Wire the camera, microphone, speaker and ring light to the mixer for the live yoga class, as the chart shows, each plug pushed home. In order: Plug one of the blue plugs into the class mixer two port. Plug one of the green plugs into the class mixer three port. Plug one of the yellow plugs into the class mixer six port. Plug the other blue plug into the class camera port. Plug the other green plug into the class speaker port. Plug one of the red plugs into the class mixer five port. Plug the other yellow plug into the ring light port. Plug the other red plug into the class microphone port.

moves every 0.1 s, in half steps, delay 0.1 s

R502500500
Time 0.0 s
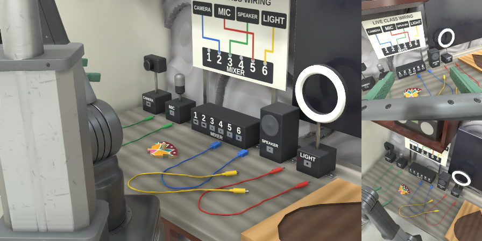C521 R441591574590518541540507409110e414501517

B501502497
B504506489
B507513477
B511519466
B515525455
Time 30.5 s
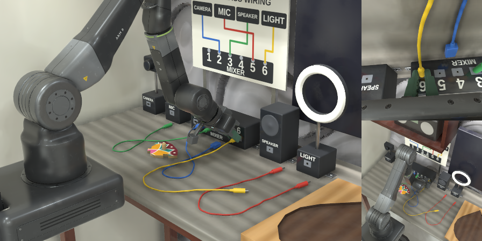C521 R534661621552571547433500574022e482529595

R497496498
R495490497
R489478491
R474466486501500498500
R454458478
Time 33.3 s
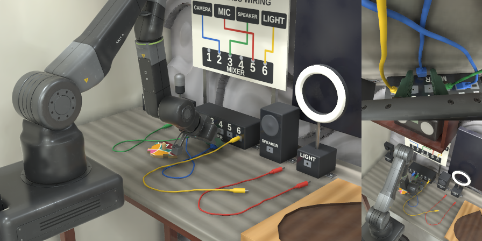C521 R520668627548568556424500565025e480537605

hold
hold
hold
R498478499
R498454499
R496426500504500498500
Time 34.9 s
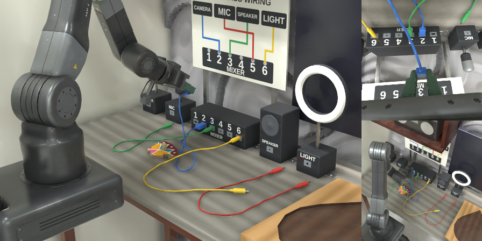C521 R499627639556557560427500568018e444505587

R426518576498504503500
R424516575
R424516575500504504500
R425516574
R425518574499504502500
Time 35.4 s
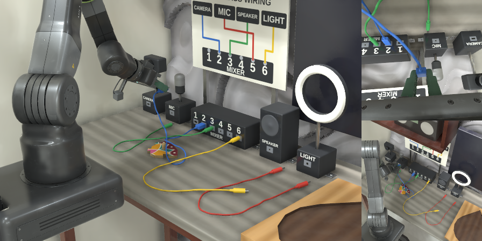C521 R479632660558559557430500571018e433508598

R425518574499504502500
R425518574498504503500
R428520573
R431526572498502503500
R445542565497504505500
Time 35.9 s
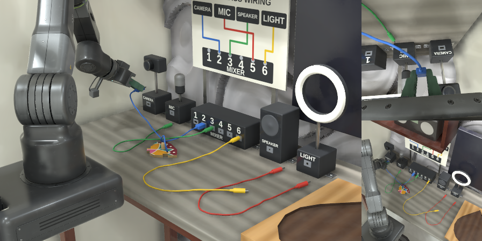C521 R456639682559561553433500574018e421517611

R461560554496502507500
R476574542496500507500
R487578532495500508500
R492566524496502507500
R495548516497500505500
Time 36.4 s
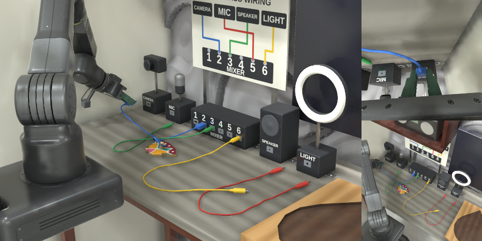C521 R450658693556567549434500576018e419532625

R496524507
hold
hold
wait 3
R502498497
hold
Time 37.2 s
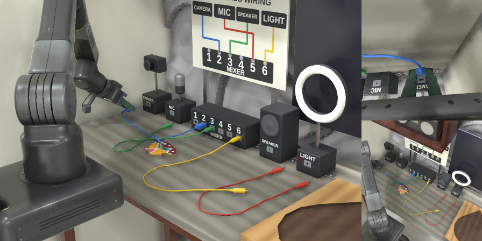C521 R450661694555568549434500575018e420534627

hold
hold
R515498507
R527498517502502501500
R539498524
R540496527
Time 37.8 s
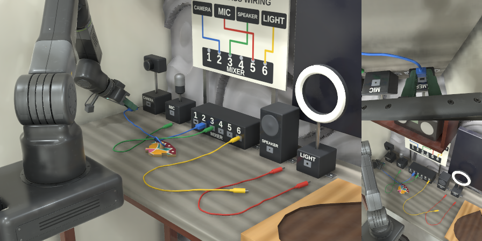C521 R454661697555568548435499576018e423536628

R536496522
R524498518
R519498514
R516498512
R518496513
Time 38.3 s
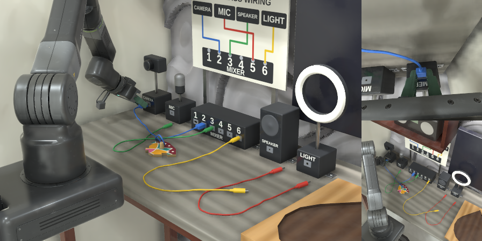C521 R461661702555568548434499576018e428538628

R519498514
R518498513
R510496506
R504496500504500498500
R496496495
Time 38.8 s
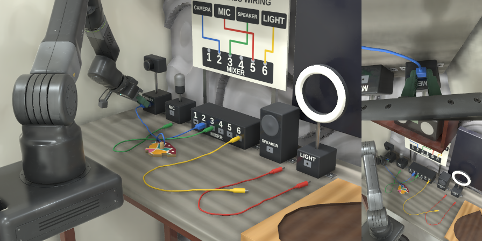C521 R462661703554569548434499575018e429538629

R497496493
R497496493
hold
hold
R499496494500500500515
hold
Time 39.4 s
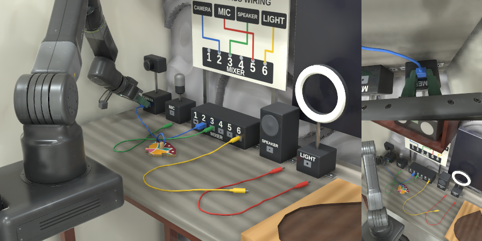C521 R462661703555567550434499575018e428538629

hold
hold
R498496496500502500500
R499498497
R496490495
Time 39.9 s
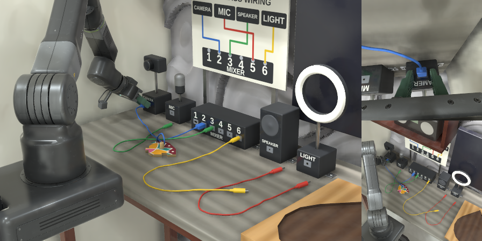C521 R462661703555567549434499575033e428538629

R492472490
R486452477501500498500
R483440456502500497500
R493448436502500497500
R518474419501498498500
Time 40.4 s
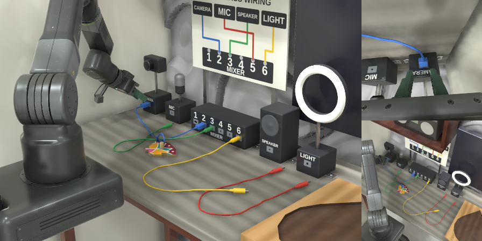C521 R459651697556566550434499575033e425527621

R542502411500498500496
R552518410497498501500
R554522414496498502494
R555524416
R547520428497500501500
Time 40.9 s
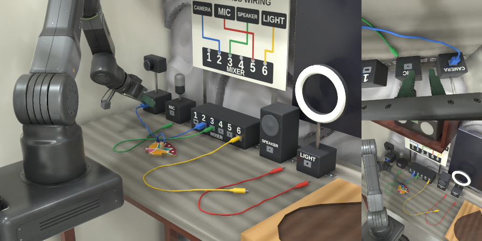C521 R471653674554567550432499574027e432523616

R533514448497500501500
R520508468
hold
hold
R499498497500500500500
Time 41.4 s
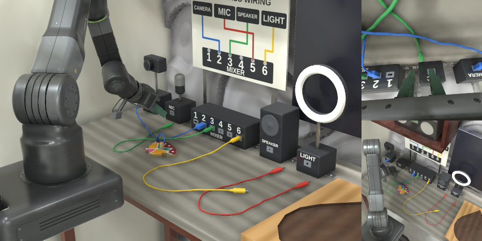C521 R477656665554568550432500573027e435524616

hold
hold
R508512505
R518526513501498498500
R523540517502496497500
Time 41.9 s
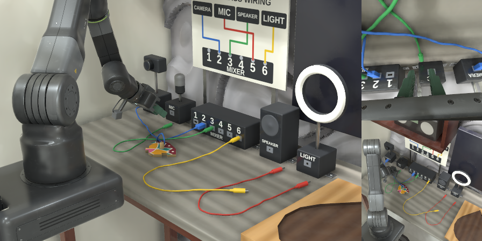C521 R478657665554568550432500573027e436525617

R521542516
R516538512501498498500
R508528505
R503514499
hold
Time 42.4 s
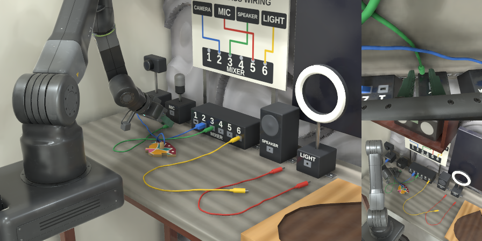C521 R483668669553567551430500572027e439536625

hold
R501498498502500501473
hold
R499498497500500500500
hold
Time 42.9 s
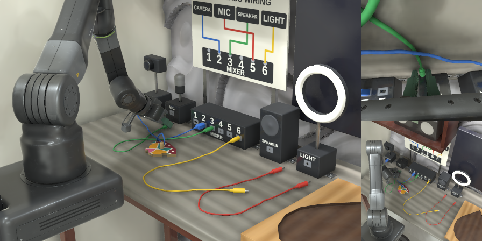C521 R483668669553567552430500572011e439536625

hold
hold
R501476498
R499450497
R499424490504500498500
R499408483506500494500
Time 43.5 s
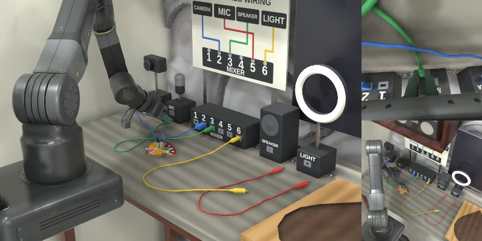C521 R483661669554567552430500572011e438528619

R498396473508500491500
R499394464508502491500
R512408446507502493500
R529430431506502494500
R547464418
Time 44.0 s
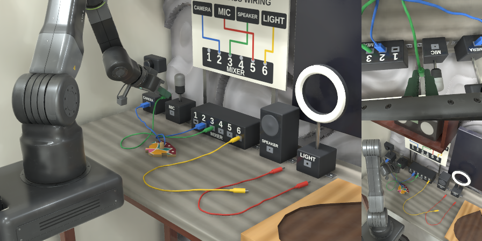C521 R484635659558560556431500572011e436510599

R561494411
R566510409497502501500
R566514409
R566514409
R566514409499502502500
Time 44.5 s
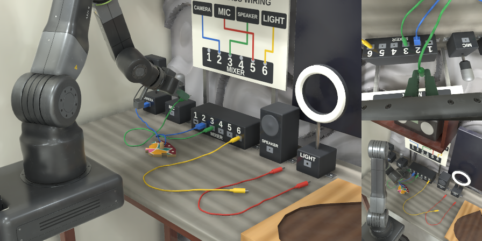C521 R501635636558560555431500573011e448509594

R566512409499504502500
R567514408
R566514409498502499500
R566514409497502501500
R565514408
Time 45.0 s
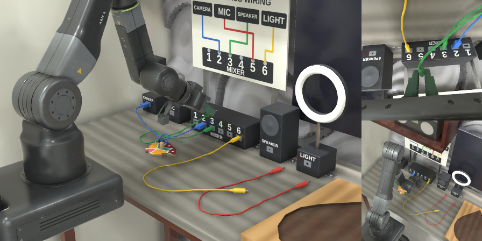C521 R520639613558561553432500574011e468513584

R564516410499502502500
R561530422498502503500
R558546435495502504500
R550564454494502506500
R540572471494502506500
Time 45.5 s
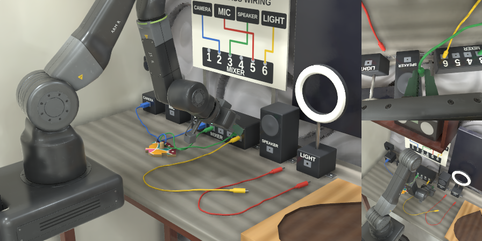C521 R537648592557565551433500575011e489522571

R530564483494502506500
R518548490
R508524495
R501508498499500502500
R498498499
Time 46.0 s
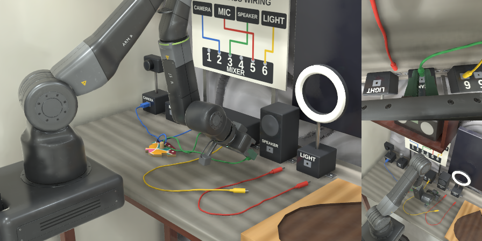C521 R543661589555568548434500575011e497531572

hold
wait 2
R497498501
R496498502
hold
hold
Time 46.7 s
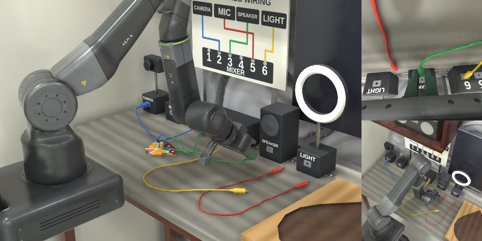C521 R542661589554569548434500575011e497530572

hold
R514498509501500498500
R529498518
R536498525499500497500
R535498527500500496500
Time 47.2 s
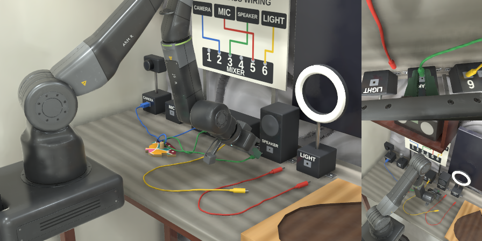C521 R548661593555568548434500575011e497531573

R527498521
R520498517
R516498515
R517496518
R523496524
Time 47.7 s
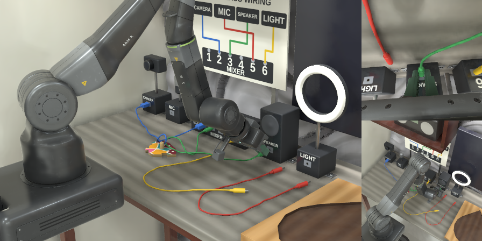C521 R552661596555569547435500576011e497532575

R528496527
R528494527
R519494522
R510494514
R502494508
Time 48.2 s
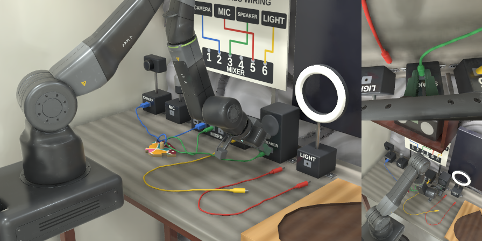C521 R553661597555569547435501576011e497532575

R500494507
hold
hold
hold
R504496505
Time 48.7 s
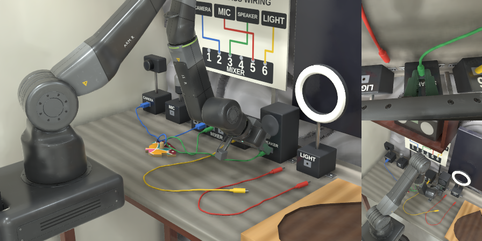C521 R554661598556568548434501575011e498533575

R509496508
R511496512
R513496513
R512496510
R511496509
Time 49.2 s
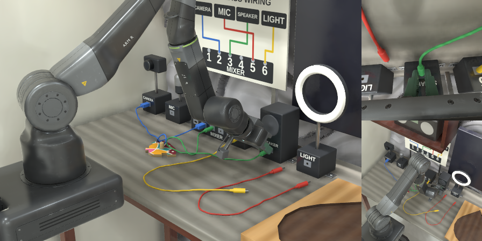C521 R554661598555569548434500575011e497533576

R502496501
R493496493
R491496492
hold
hold
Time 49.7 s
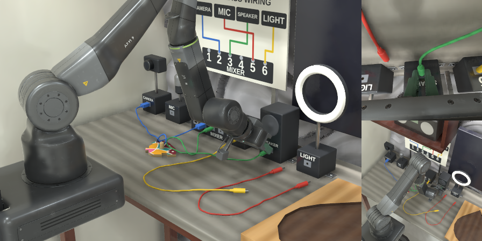C521 R554661598556567549434501575011e498533576

R497496498
R501496503
R506496506
R509496508
R509496508
